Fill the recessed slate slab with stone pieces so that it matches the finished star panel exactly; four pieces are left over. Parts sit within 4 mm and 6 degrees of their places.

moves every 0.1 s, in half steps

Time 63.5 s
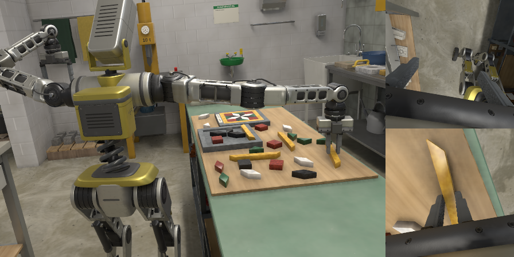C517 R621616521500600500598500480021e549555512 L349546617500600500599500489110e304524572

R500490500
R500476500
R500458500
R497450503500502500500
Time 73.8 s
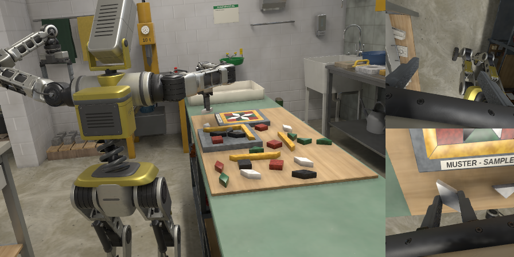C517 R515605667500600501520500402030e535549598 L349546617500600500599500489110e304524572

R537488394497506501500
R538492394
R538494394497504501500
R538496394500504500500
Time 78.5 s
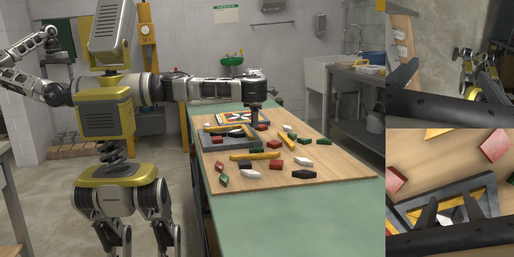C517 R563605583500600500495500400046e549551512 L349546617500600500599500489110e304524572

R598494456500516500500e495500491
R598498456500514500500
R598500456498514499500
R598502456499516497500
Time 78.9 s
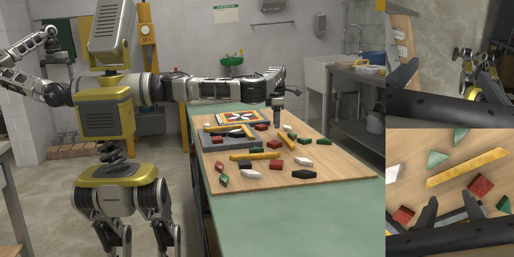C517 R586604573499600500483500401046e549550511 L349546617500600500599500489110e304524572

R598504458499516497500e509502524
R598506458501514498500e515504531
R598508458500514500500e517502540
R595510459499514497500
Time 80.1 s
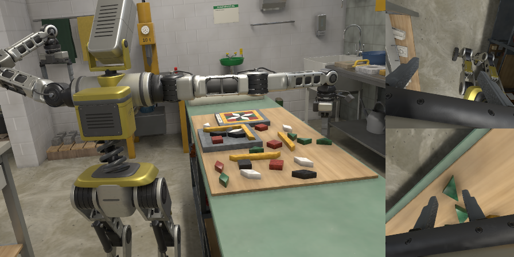C517 R626608555500600500460500408046e557550536 L349546617500600500599500489110e304524572

hold
hold
R502516501500502500500
R502532501
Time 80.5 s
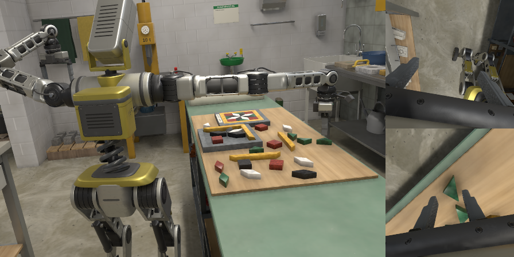C517 R626609556500600500460500408046e557550537 L349546617500600500599500489110e304524572

R501536503
R500528500
R500516500
hold
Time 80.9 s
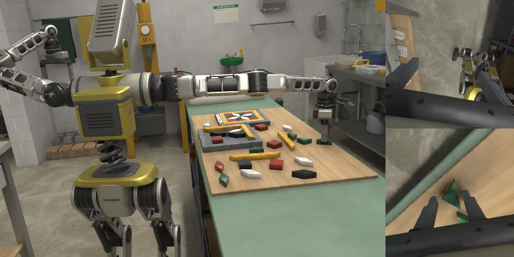C517 R626615556500600500460500409046e557551539 L349546617500600500599500489110e304524572

R500502500
hold
R500500500500500500473
hold
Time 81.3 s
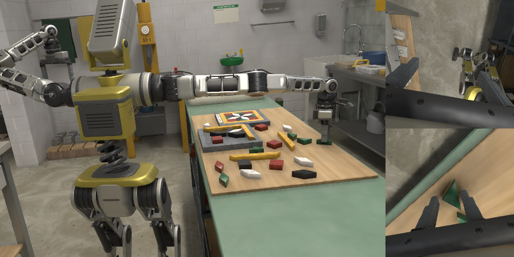C517 R626616556500600500460500409030e557551539 L349546617500600500599500489110e304524572

hold
hold
R500494500
R500482500
R500468500
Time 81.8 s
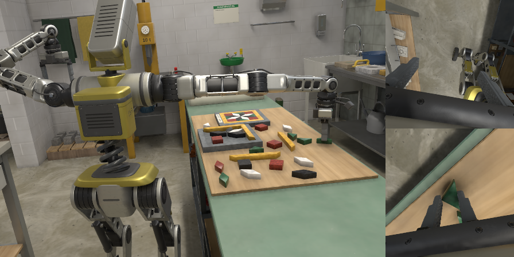C517 R627615556500600500460500409029e557551539 L349546617500600500599500489110e304524572

R500454500
R495458502500494500500
R485474504500482500500
R471488511500472500500
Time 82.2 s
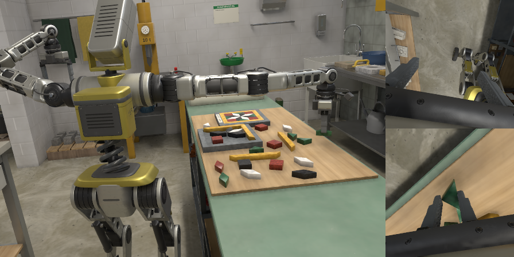C517 R626606556500600500463500407029e556550534 L349546617500600500599500489110e304524572

R457492518500466500500e489506442
R449492521500462500500e487508446
R448490523500462500500e485506454
R448492523499462502500e486502463
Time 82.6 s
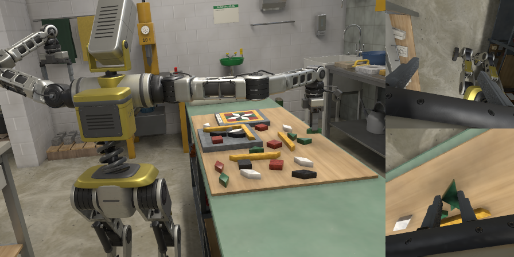C517 R615604560501600500491500400029e554551522 L349546617500600500599500489110e304524572

R448494523501462503500e488502468
R446496522501462503500e489502471
R446496522500462500500e490500474
R448494523500462500500e490502478
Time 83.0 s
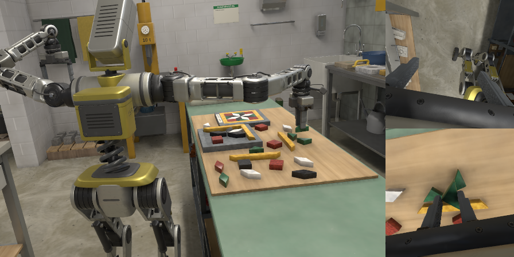C517 R604603565501600500519500402029e551551516 L349546617500600500599500489110e304524572

R448494523499462502500e492502483
R448496523499462502500e493504486
R448498523500462500500
R449498521502462501500
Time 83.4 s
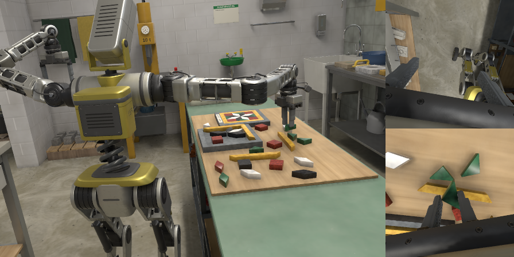C517 R593602570501600500546499411029e550551512 L349546617500600500599500489110e304524572

R449498521501462503500
R448498523499462502500
R446498522500462500500
R446500522500462500500
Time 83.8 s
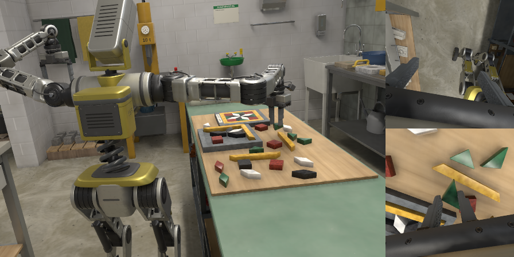C517 R582602575501600500569500428029e549551510 L349546617500600500599500489110e304524572

R448500523500462500500
R448500523499462502500e501506503
R448500523499462502500
R448502523500462500500
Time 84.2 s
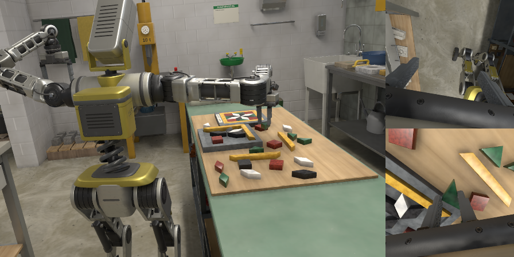C517 R571602579500600500587500450029e549551511 L349546617500600500599500489110e304524572

R448502523500462500500
R449502521502462501500
R448504523501462503500
R448504523499462502500
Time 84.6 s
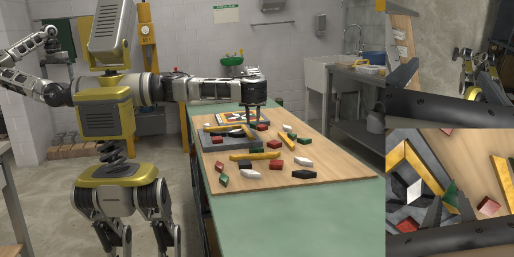C517 R561603583500600500596500473029e550551512 L349546617500600500599500489110e304524572

R448504523500462500500e507504518
R454504519500464500500e507506514
R465506515500468500500
R478506510500476500500
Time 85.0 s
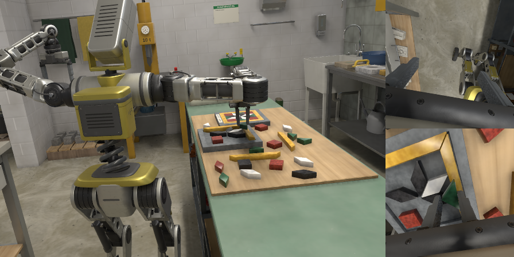C517 R550604588500600500600500503029e551551516 L349546617500600500599500489110e304524572

hold
hold
hold
R501502498
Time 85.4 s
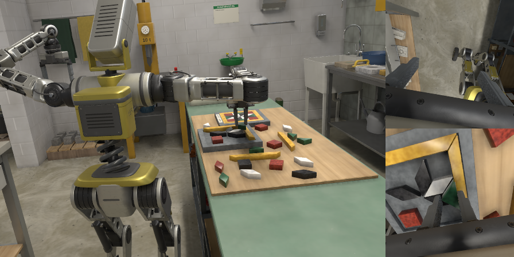C517 R549604588500600500600500508029e552551516 L349546617500600500599500489110e304524572

R499506497
R499510497500498500500
R501510498
R500510500
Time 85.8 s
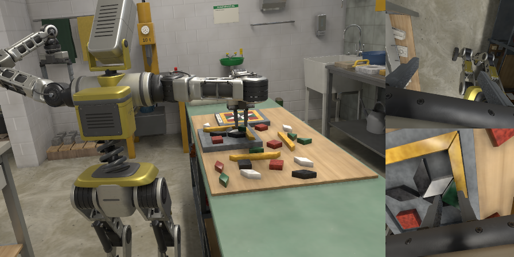C517 R549606588500600500600500509029e551551516 L349546617500600500599500489110e304524572

R500510500
R500512500
R500512500
R500512500
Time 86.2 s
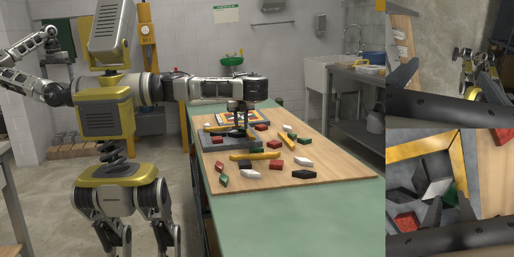C517 R549609588500600500600500509029e551551516 L349546617500600500599500489110e304524572

R500510500500502500500
R500510500
hold
hold
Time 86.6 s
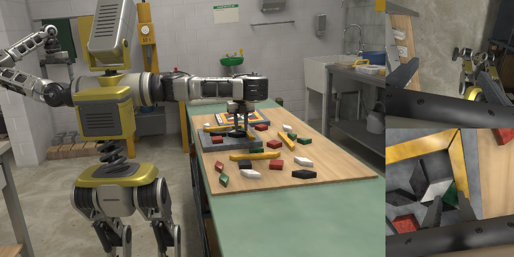C517 R549610588500600500600500508029e551550516 L349546617500600500599500489110e304524572

hold
R500500500500500500510
R500500500500500500505
hold
hold
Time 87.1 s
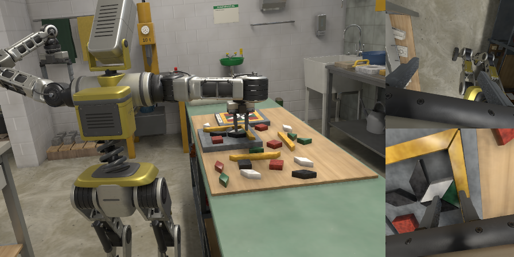C517 R549610588500600500600500508034e551550516 L349546617500600500599500489110e304524572

R500498500
R500490500
R504482502
R521482507500502500500
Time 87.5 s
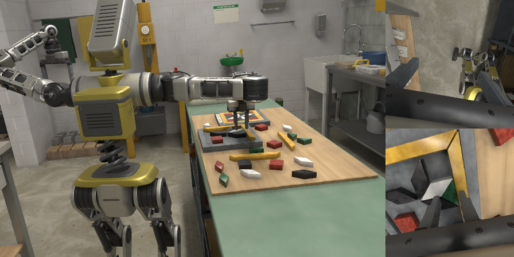C517 R549608588500600500600500508034e551550516 L349546617500600500599500489110e304524572

R543486511500506500512
R573490517500508500500
R592490524500508500500e510502531
R602492526500508500500e513504539
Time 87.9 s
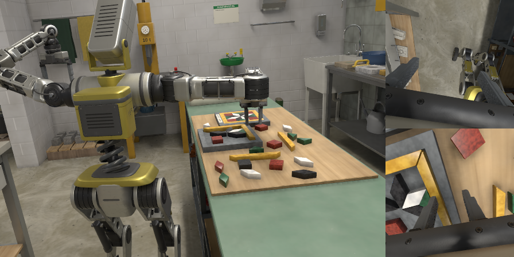C517 R566606592500600500600500502046e553550520 L349546617500600500599500489110e304524572

R604496527500508500500e513502545
R604500527501508498500
R604504527501508498500
R605508525501508498500
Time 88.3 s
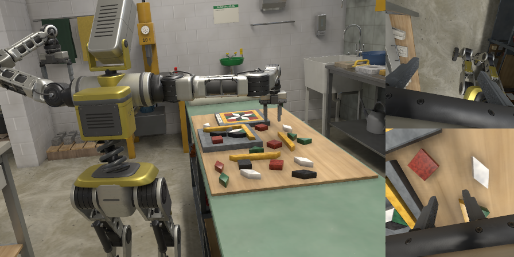C517 R588606598499600500600501496046e556550531 L349546617500600500599500489110e304524572

R599512524501508498500
R579512520499508497500
R553512513499506497500
R528506506
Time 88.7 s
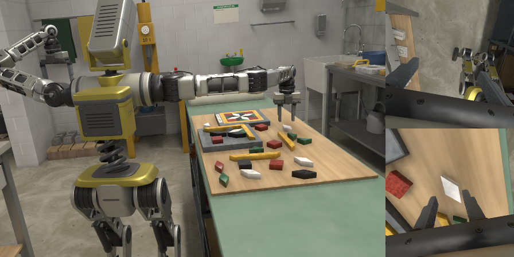C517 R602608602499600500600501491046e557550545 L349546617500600500599500489110e304524572

R510502502501502498500
hold
hold
R500518500
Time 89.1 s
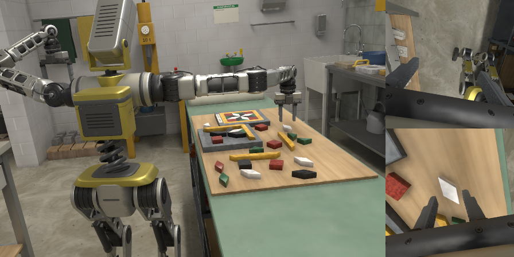C517 R603608602500600500600500490046e557550546 L349546617500600500599500489110e304524572

R498534499
R498536499
R500526500
R500516500
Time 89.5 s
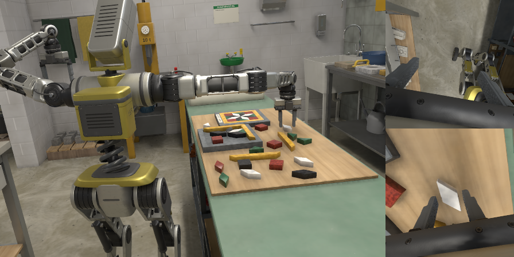C517 R603615602500600500600500490046e557550546 L349546617500600500599500489110e304524572

hold
R500502500
hold
R500500500500500500474
hold
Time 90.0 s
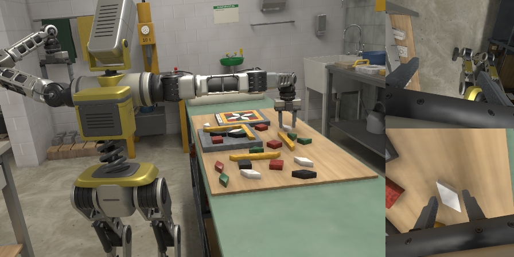C517 R602616602500600500600500490042e557551546 L349546617500600500599500489110e304524572

hold
hold
R500494500
R500482500
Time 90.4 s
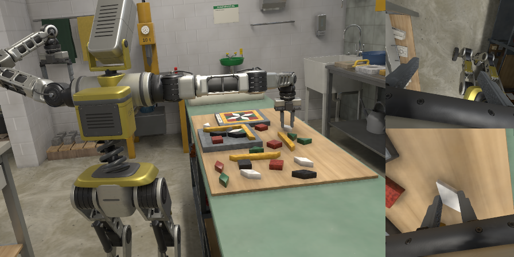C517 R602615602500600500600500490030e557550546 L349546617500600500599500489110e304524572

R500466500
R500454500
R489456500
R472470499500498500500
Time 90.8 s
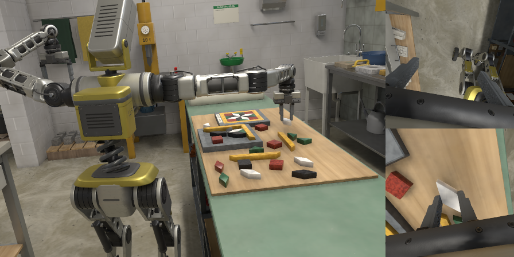C517 R601606602500600500600500491030e557550545 L349546617500600500599500489110e304524572

R447482496500496500500
R419486495499494502500
R404486494499494502500
R398488492499494502500
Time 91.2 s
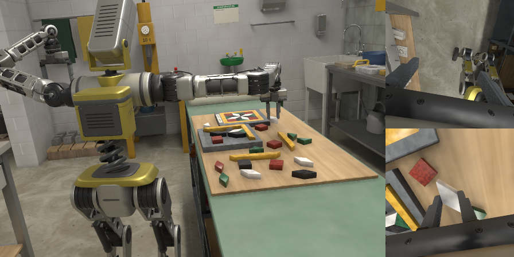C517 R584603601501600500600499495030e557549535 L349546617500600500599500489110e304524572

R398492492499494502500e494508460 Le500500500
R398494494499494502500
R399496494499492502500
R400498493499492502500
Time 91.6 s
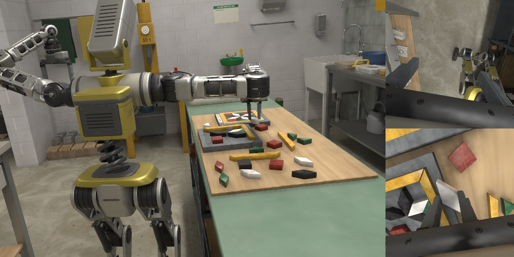C517 R565602599501600500600499499030e555550528 L349546617500600500599500489110e304524572

R398500494499494502500
R398502494499494502500
R398504494499494502500
R399506494501494503500
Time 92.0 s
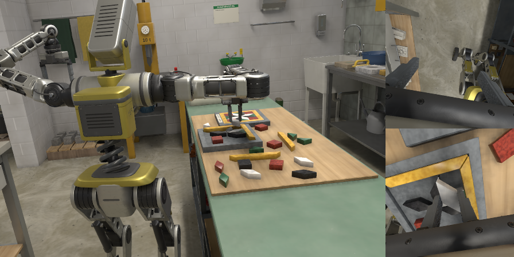C517 R541602597500600500600500504030e555550526 L349546617500600500599500489110e304524572

R410508495502494501500
R433510494500494500500
R458508496
hold
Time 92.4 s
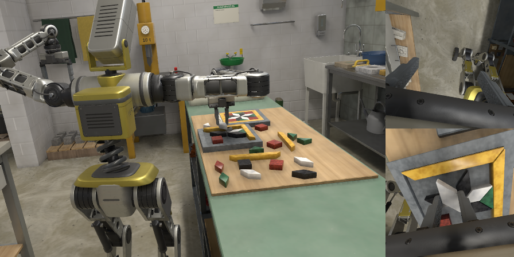C517 R529604596501600500600499508030e556549529 L349546617500600500599500489110e304524572

R496500500
hold
hold
R502502501
R501506503
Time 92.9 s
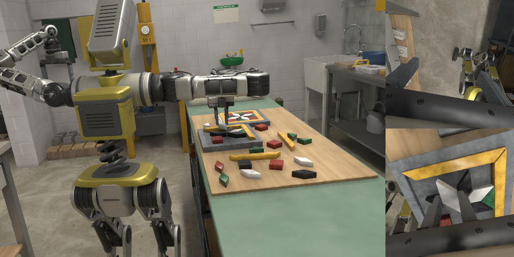C517 R529604596500600500600500508030e556549529 L349546617500600500599500489110e304524572

R501510503500498500500
R499512502
R500512500
R500510500
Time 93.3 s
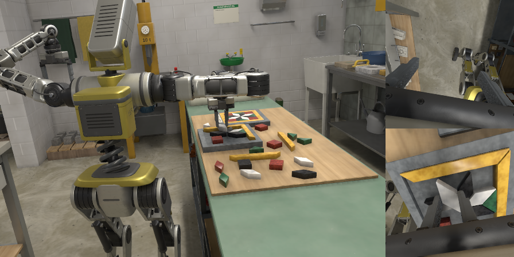C517 R529607597500600500600500508030e556549530 L349546617500600500599500489110e304524572

R500510500
R501510498
R501510498
R501510498
